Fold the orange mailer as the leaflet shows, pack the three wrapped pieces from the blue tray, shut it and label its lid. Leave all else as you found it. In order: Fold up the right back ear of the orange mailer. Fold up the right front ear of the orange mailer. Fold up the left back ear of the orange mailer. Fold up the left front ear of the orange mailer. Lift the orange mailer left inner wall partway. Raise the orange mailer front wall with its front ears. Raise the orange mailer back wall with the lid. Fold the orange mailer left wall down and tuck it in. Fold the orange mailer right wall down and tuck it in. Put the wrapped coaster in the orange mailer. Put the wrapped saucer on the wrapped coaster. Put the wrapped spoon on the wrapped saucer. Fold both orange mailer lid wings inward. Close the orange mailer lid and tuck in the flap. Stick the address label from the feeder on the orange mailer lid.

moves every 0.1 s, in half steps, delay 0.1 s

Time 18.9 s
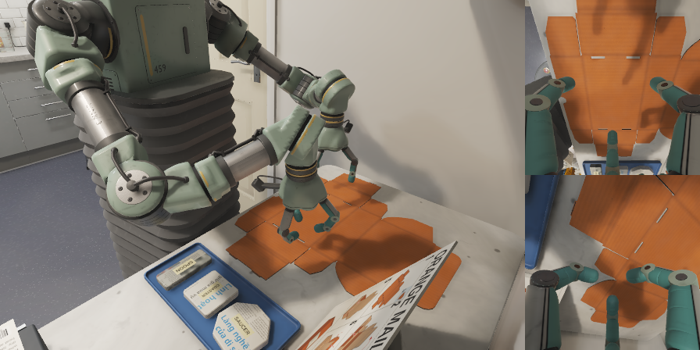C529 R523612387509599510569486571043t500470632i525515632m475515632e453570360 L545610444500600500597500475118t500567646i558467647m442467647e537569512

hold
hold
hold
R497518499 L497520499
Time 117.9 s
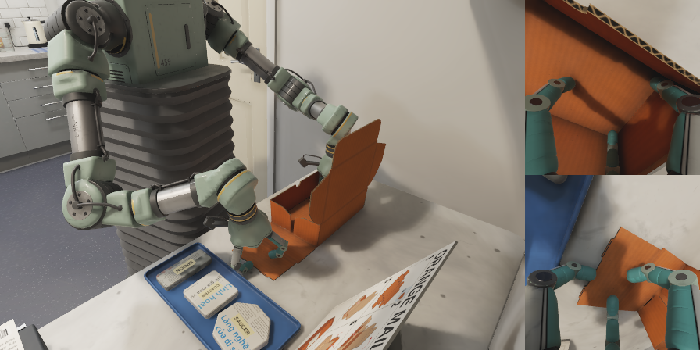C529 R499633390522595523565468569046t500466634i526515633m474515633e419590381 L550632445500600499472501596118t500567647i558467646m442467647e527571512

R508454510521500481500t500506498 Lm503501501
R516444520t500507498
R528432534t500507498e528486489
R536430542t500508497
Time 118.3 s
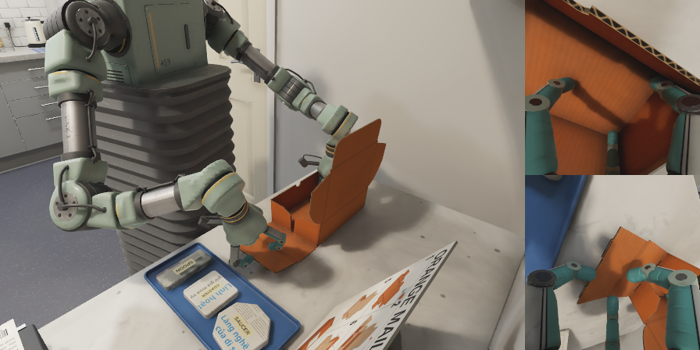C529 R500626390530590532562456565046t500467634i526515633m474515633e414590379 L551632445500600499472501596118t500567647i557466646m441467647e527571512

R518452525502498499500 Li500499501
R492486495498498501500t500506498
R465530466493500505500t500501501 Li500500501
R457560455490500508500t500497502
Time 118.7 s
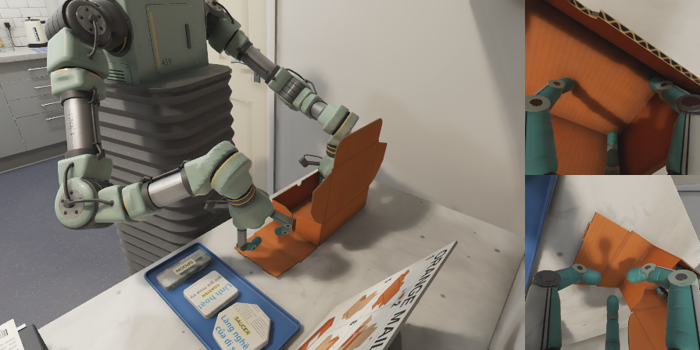C529 R502620393530590532561456566041t500474631i526515633m474515633e418587377 L551632445500600499472501596118t500566647i558465647m441466647e527571512

R469572469490500508500e480520521 Li500501500m504501500
R487566488492500507500t500497501e498522529 Lm504502500
R502544506 Lt500497500i500502500
R511520513t500499500 Li500502501m504502501
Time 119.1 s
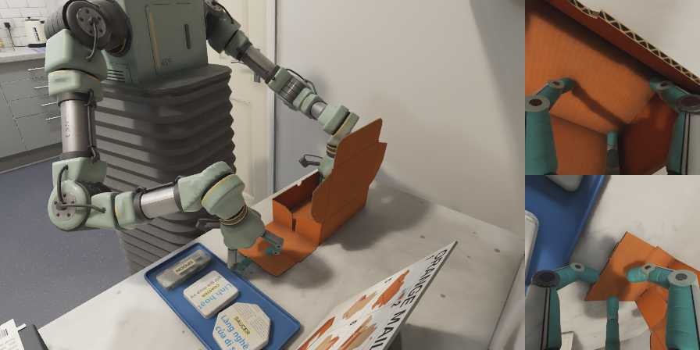C529 R498631388526592529563461567043t500471633i526515633m474515633e413589379 L551632445500600500472500596118t500566647i558465646m442466646e527571512

R512498515500500500500 Lt500497501i500503501
R512480515505500496500 Lt500497501
R513464516508500493500
R513456516509500490500 Li500503501
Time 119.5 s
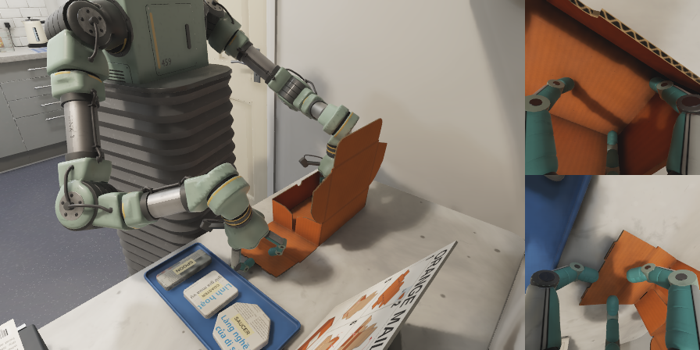C529 R499631390527592529563461567043t500470633i526515633m474515633e415590381 L551632445500600500472500596118t500566647i558465646m442466646e527571512

R517450521508500493500 Lt500497501i500503501
R521448526506500493500
R530448533e535492497 Li500504501m504502501
R537446539e547490499 Lt500498501
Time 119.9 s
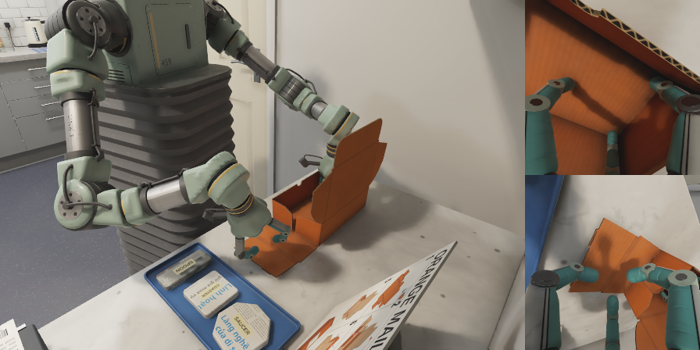C529 R502624393531590532561455566044t500470633i526515633m474515633e416589379 L551632445500600499472500596118t500566647i558465647m442467646e527571512

R541440546499500503500e562484495
R545432551496500506500e575472488 Lm505501501
R550428558490500508500e592462488 Li500504501
R558430566487500511500e606456496
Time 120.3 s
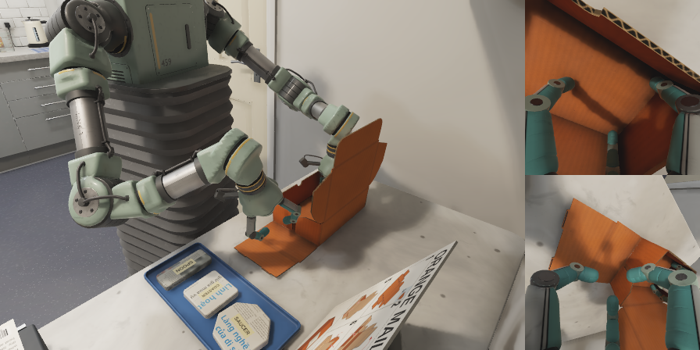C529 R509615400530590532562457566044t500470633i526515633m474515633e424587378 L551632445500600500472500596118t500567647i558466647m442467647e527571512

R568440577485500512500e620454511
R576452586486500514500e629454528 Lt500498500i500504501
R583470592487500511500e628462549 Lm504501501
R580482589489500511500e613470559
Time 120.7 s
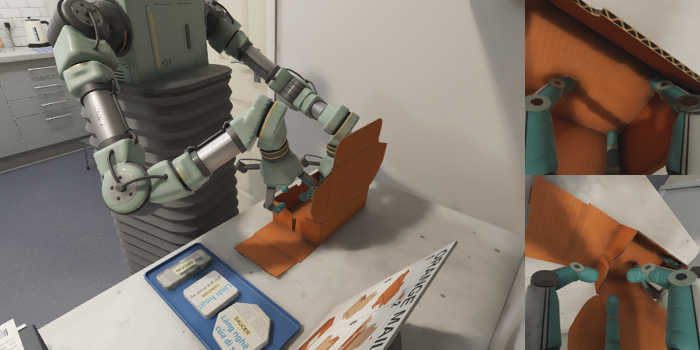C529 R519606411524594525564465569044t500470633i526515633m474515633e441580379 L551632445500600499472501596117t500567647i558466647m443467647e527571512

R545478551493500505500
R501466504498500501500 Lm503501501
R456468453503500497500 Li500505500
R426478419505500496500e422496431
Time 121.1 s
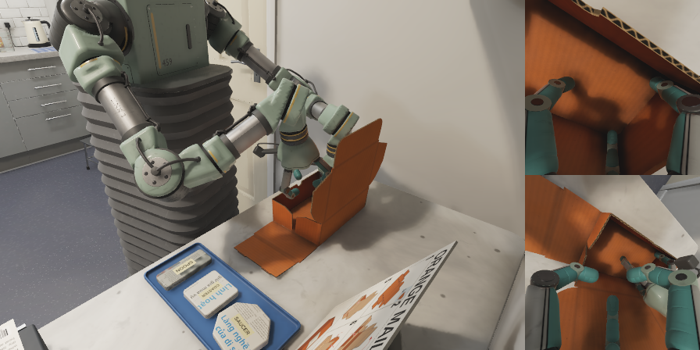C529 R525603418521595522565470570044t500470633i526515633m474515633e454576384 L551632445500600499472501596117t500567647i558466647m443467647e527571512

R409494402507500495500e394508432
R402504396507500495500e381512437
R399510395507500495500e375512443
R405510399504500494500e379508453 Li499503501
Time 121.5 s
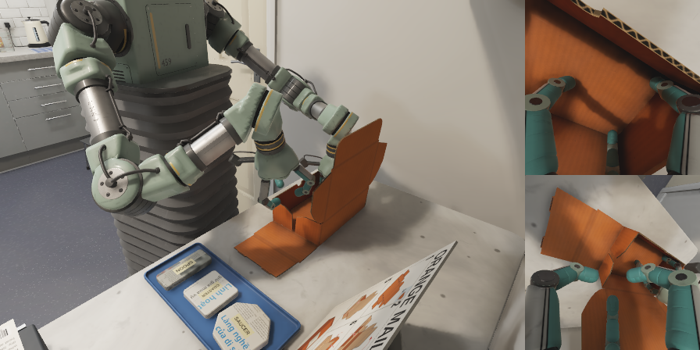C529 R512602404523594525564466568044t500470633i526515633m474515633e440576373 L551632445501600499472501596117t500567647i559468646m443467647e527571512

R417510414e396502463 Li499502501m502500500
R435506433503500497500e420500475
R460504458
R479502478 Li498501501
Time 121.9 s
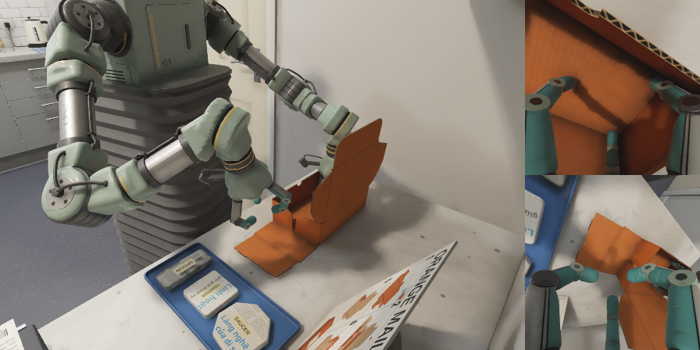C529 R500603391526593527563463568044t500470633i526515633m474515633e422577367 L551632445500600499472501596117t500566647i559468646m442467647e527571512

hold
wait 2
Li498501501
R501500502498500501500
R500518500490500508500 Lt500499501i498500501
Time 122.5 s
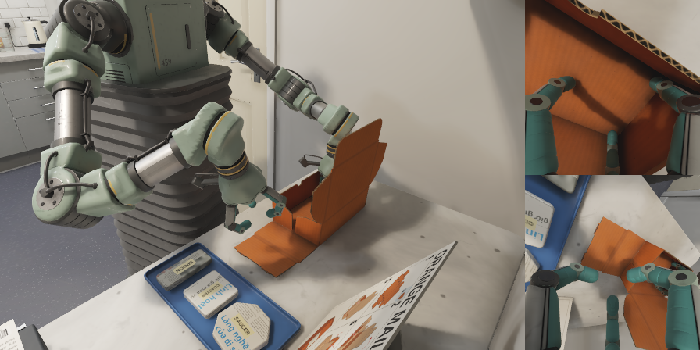C529 R498604389526593528563462567044t500470633i526515633m474515633e419577366 L551632445500600499472501596117t500566647i558468646m442467646e527571512

R499542498482500515500
R499570496473500525500 Lm502501501
R498586494470500529500e538516526
R499584496474500523500 Li498500501
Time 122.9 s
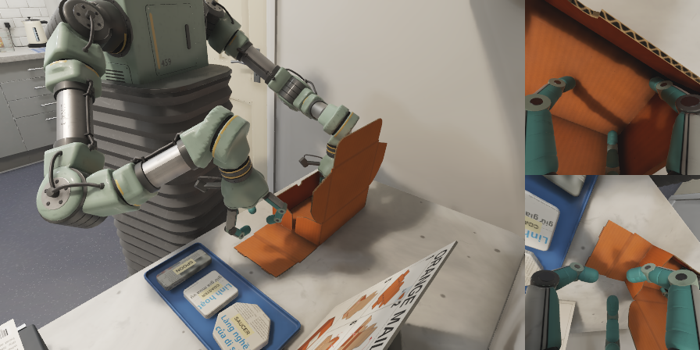C529 R498609388520596521566471570044t500470633i526515633m474515633e421577367 L551632445500600500472500596117t500566647i558467647m442467646e527571512

R497570499
R498546501 Lt500499500i498499501m503500501
Lt500500499
R501508502498500501500
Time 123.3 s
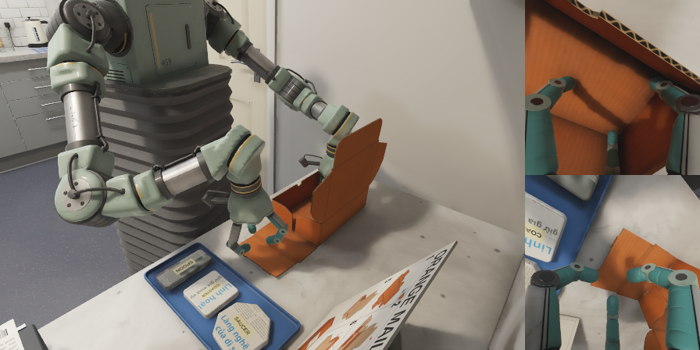C529 R497621387510599511568485572044t500470633i526515633m474515633e424580371 L551632445500600500473500596117t500566647i558467647m442467647e527571512

hold
Lt500500501i498499501
hold
R498500501502500499500 Lt500501501
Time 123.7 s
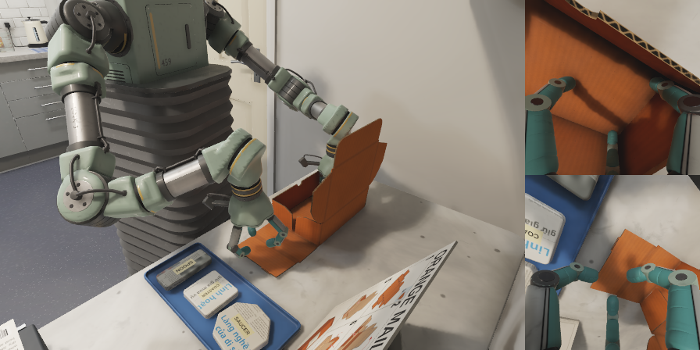C529 R497622387510599510568486572044t500470633i526515633m474515633e424581372 L551632445500600499473501596117t500566646i558467647m442467647e527571512

R499508503510500492500
R501520502519500482500 Li498498500
R501530502527500475500
R501536502530500471500e448546542
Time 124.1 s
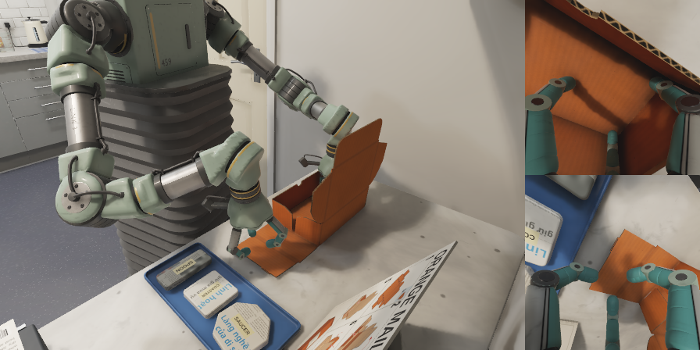C529 R497624388513598514567481572044t500470633i526515633m474515633e422582373 L551632445500600499473501596117t500566647i558467647m442467647e527571512

R504544505524500478500e462544545 Lm503500500
R507548508514500486500
R511536513
R513518516 Lt500502500i498497501
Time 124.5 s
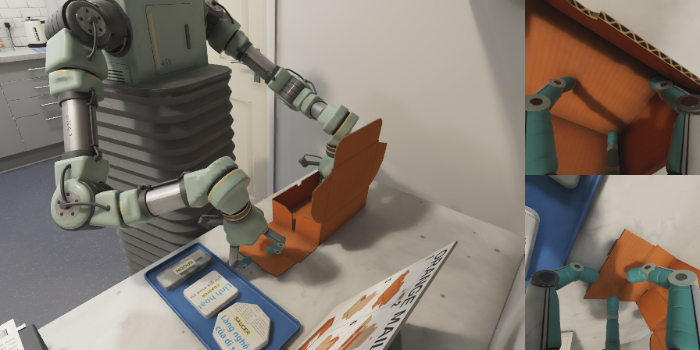C529 R498630389525593527564463568044t500470633i526515633m474515633e415589379 L551632445500600500473500596117t500566647i558467646m442467647e527571512

R513496516503500497500
R513480516504500494500
R515464516508500493500
R516456520510500492500
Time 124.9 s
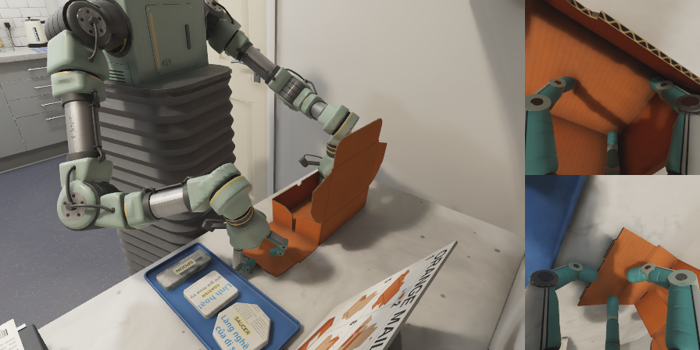C529 R500632390526592528563461567045t500468633i526515633m474515633e416590381 L551632445500600499473500596117t500566647i558467647m442467646e527571512

R520450524510500492500t500504499
R527448530508500493500
R536446542t500506499e537494501
R543446550t500507499e549492505 Li499496500
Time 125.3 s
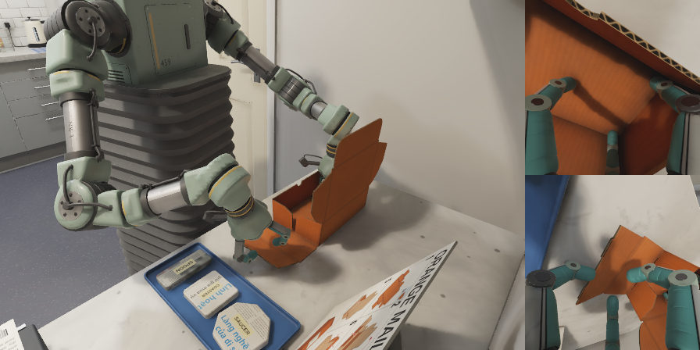C529 R502625392530590531562457566046t500466633i526515633m474515633e417589379 L551632445500600499473501596117t500567647i557467647m442467646e527571512

R548440559500500500500t500508499e563486503 Li500496500
R550436562497500503500e577476498
R555430565492500507500t500503501e592464494 Lt500501499m502500501
R559430569489500511500t500501501e606456498
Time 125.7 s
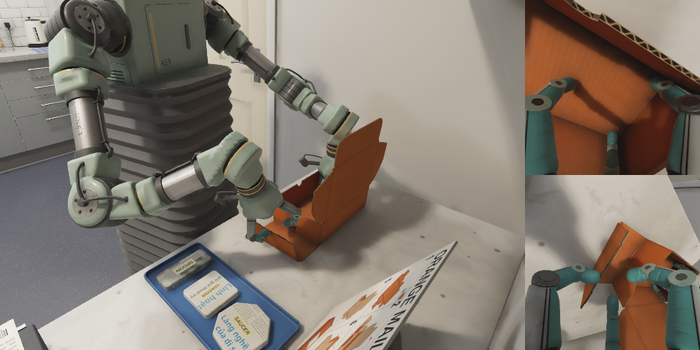C529 R509616399530590532561456566042t500473631i526515633m474515633e425587379 L551632445500600499473501596117t500567647i557467647m442467646e527571512

R569438578488500513500e623452513 Li501496500
R576452586486500514500t500500501e627454530 Lm502500501
R583470592487500511500e627462552 Li501495500
R580482589488500509500t500499500e612468562 Lt500500501i502495500
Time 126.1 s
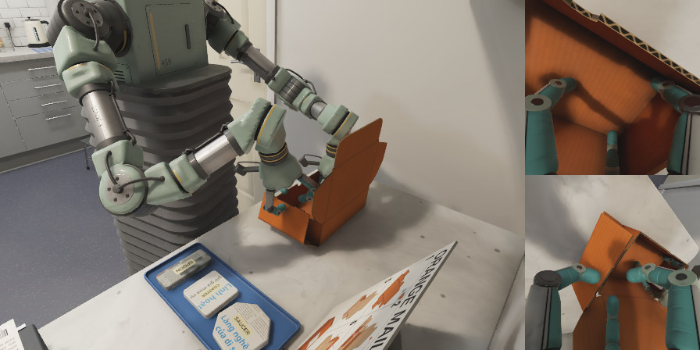C529 R519607410524593526564464568042t500473633i526515633m474515633e442580379 L551632445500600498473501596117t500568646i557467647m443466647e527571512

R545478551e568474532
R501468504498500501500t500498500e518478491 Lm501500501
R456470453501500497500e463488450
R427478421505500496500t500499500e424498431
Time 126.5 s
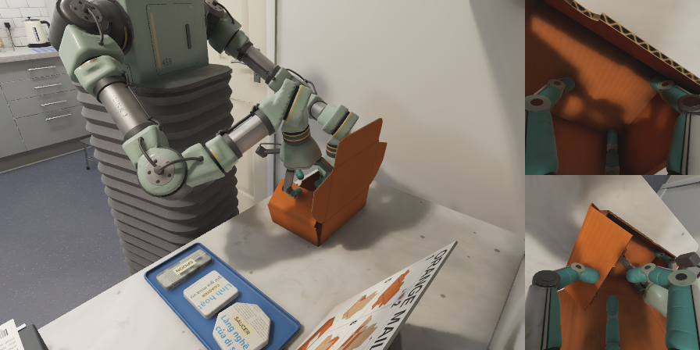C529 R527604420521595522565470570043t500471633i526515633m474515633e455575385 L551632445500600499472501596118t500568646i558465647m443466647e527571512

R409494402507500495500e397508428 Lt500499501i501498500
R404504396507500495500t500500499e382512434
R401510394507500495500e374512441 Li501499499
R405512399505498496500e378508451 Lt500499500
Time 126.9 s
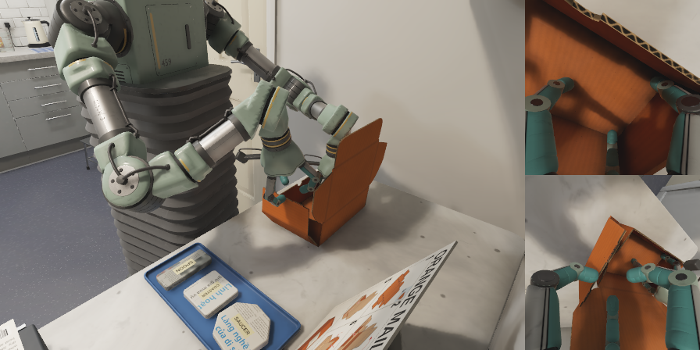C529 R515602407523594524565466569044t500470633i526515633m474515633e441576374 L551632445501600499472501596118t500568647i558465647m443467647e527571512

R419510413505498496500e395502461 Li501500500m500500499
R435506433e419500473 Lm500500499
R460504458501500497500t500500501 Lt500498500
R479500478 Li500501500
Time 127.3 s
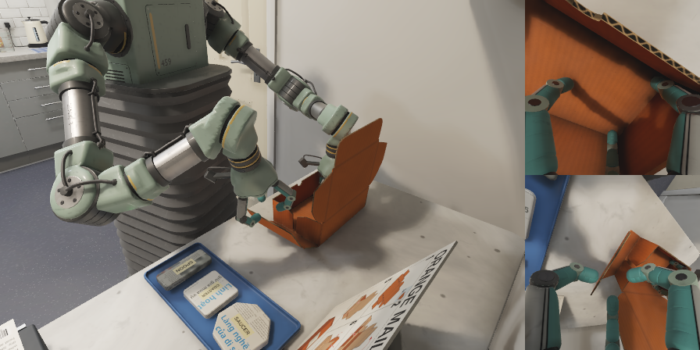C529 R502603393525593527563463568044t500470632i526515633m474515633e424577367 L551632445500600500472500596119t500568647i558465646m443466646e527571512

Li500501501m500500501
hold
Li500502501m499500501
Lt500497501
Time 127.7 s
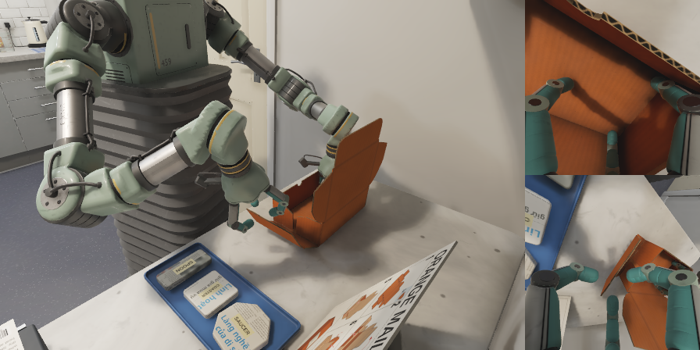C529 R500604390526593527563462568044t500470633i526515633m474515633e420577366 L551632445500600499472501596119t500568646i558465646m443467646e527571512

R500504500
R496528491502500499500 Li500502501
R496558484504500499500 Li500503501
R499586487505500496500 Lt500496501
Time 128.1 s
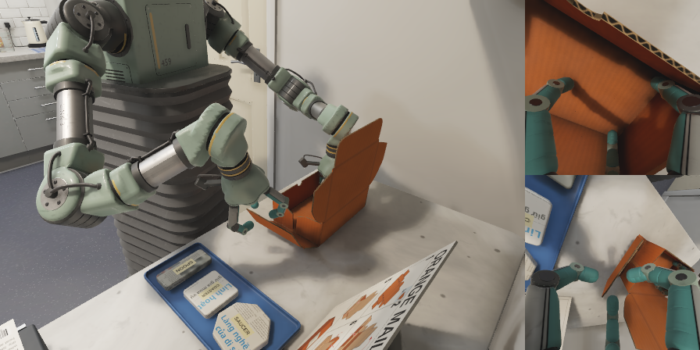C529 R499606389526592528563462568044t500470633i526515633m474515633e420577367 L551632445500600499472501596119t500568646i558465646m443467647e527571512

R506594500e488560563
R522560524e514546553 Li500503501
R539514545e542524537 Li500504501
R556476562499500498500e565504524 Lt500495501
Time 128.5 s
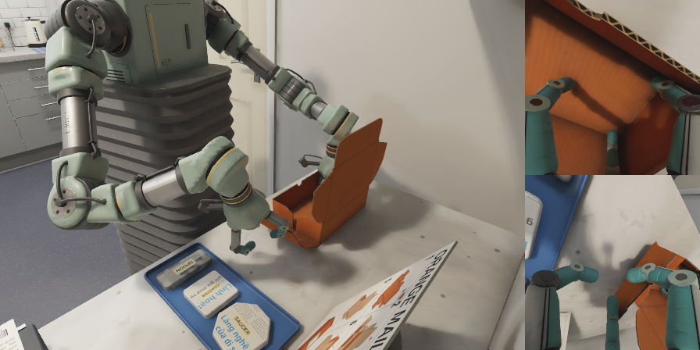C529 R501618389527591530562459567044t500470633i526515633m474515633e417585374 L551632445500600499472501596119t500568647i558465647m443467647e527571512

R567464573e579494521 Lm498499501
R572468581e586496529
R576476584e590498538 Li500505501m498499500
R575484583e588498545 Lt500495501
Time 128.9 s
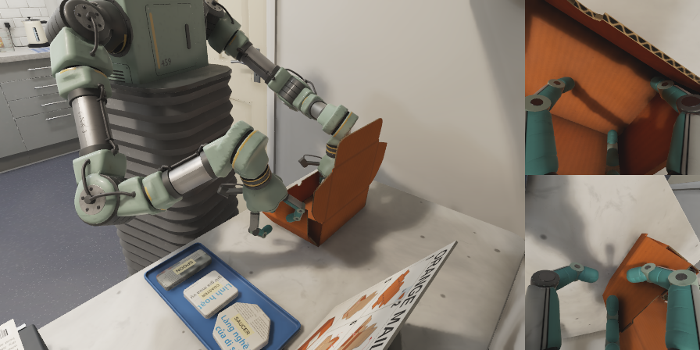C529 R511614400528591530562459567043t500470633i526515633m474515633e427585378 L551632445501600499472501596118t500567647i558466647m443467647e527571512

R571488580497500503500e587494548 Li500505500m498499499
R562498571492500507500e585490547
R551508560486500514500 Lm497499499
R536518542479500519500
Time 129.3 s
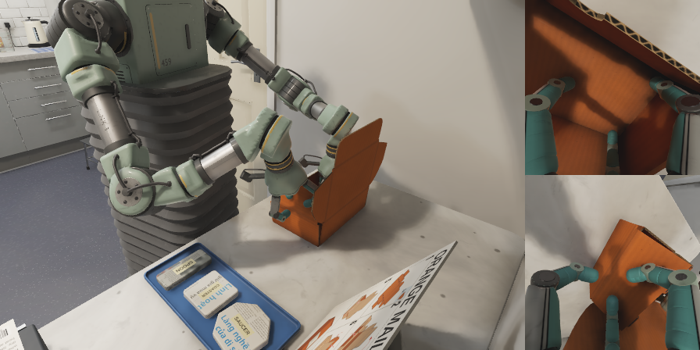C529 R521612411526592528563462568043t500470633i526514633m474515633e441585384 L551632445500600500472500596117t500567647i558467646m442467647e527571512

R523522527474500523500 Lt500496500m498499500
R513524516473500523500i500501500
R508528510471500526500
R505534507473500523500m500501501 Li499502501
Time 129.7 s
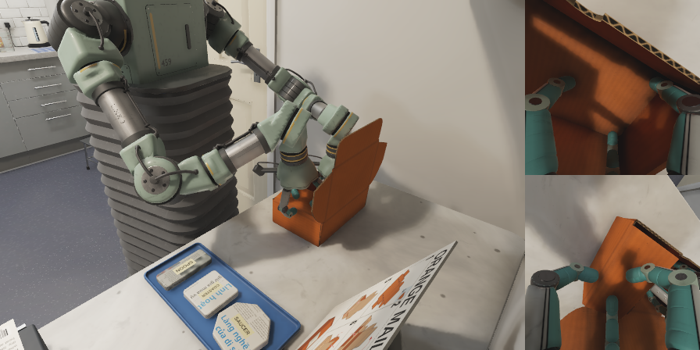C529 R525616415515598516566478571042t500470633i526514632m474514632e451581388 L551632445500600500472500596118t500566646i559468646m441466646e527571512

R501542504474500523500i500502501
R501552502481500518500 Lt500497501m500500501
R498560501486500514500e513512538 Li498501501
R497564499491500510500i501501501m499501501 Lm501500500
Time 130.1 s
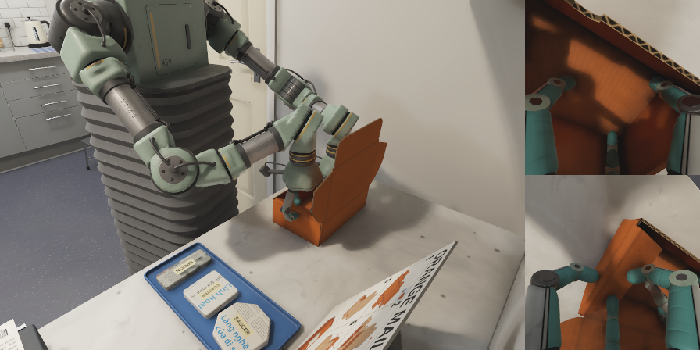C529 R526622416504600504568495573043t500470633i525516632m475515632e458579392 L551632445500600499472501596118t500566646i559468646m441466647e527571512

R496562500494500507500i501500501 Lt500498501m501501500
R497546499495500504500t500500499
Rm499500501 Li498500502
Rm499499501 Lm502501501
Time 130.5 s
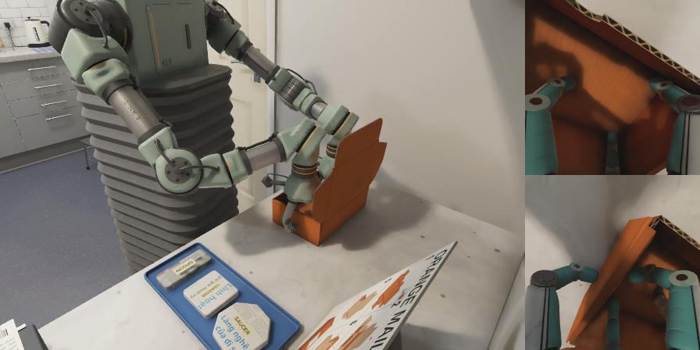C529 R525631416500600500568500573044t500470633i526516633m475516633e458581397 L551632445500600500472500596118t500566647i559468646m441466646e527571512

Ri501499500m499499501 Li497499502
Ri501498500 Li497499501
Rm499498500 Lt500499500i497499500
Lm503502500
